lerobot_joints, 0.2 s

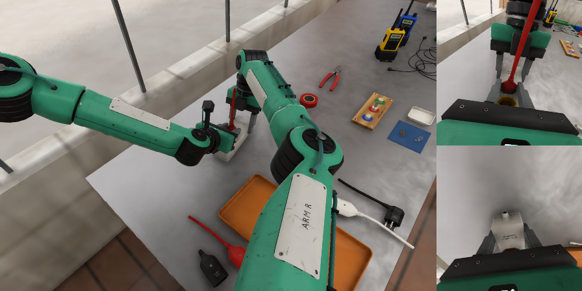R joints 77 16 -74 39 83 -98 -135, 755 -205 29, -25 10 -96, -38 -92 0, 58. L joints 94 -4 -123 81 -158 50 109, 706 -179 61, 80 -35 -48, -40 -92 0, 34. Torso joints 633. Camera 162 -254 622, 64 14 -76, 16 -99 -4
{"right_j1.pos": 76.5, "right_j2.pos": 16.3, "right_j3.pos": -74.3, "right_j4.pos": 39.3, "right_j5.pos": 83.3, "right_j6.pos": -98.2, "right_j7.pos": -135.3, "right_grip.pos": 52, "left_j1.pos": 93.9, "left_j2.pos": -4.5, "left_j3.pos": -123.3, "left_j4.pos": 81.1, "left_j5.pos": -158.0, "left_j6.pos": 49.5, "left_j7.pos": 109.5, "left_grip.pos": 31, "t1.pos": 633.1}

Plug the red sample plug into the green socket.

{"right_j1.pos": 76.5, "right_j2.pos": 16.3, "right_j3.pos": -74.4, "right_j4.pos": 39.2, "right_j5.pos": 83.1, "right_j6.pos": -98.1, "right_j7.pos": -135.3, "right_grip.pos": 43, "left_j1.pos": 93.7, "left_j2.pos": -4.4, "left_j3.pos": -123.3, "left_j4.pos": 81.3, "left_j5.pos": -158.1, "left_j6.pos": 49.6, "left_j7.pos": 109.5, "left_grip.pos": 23, "t1.pos": 633.2}
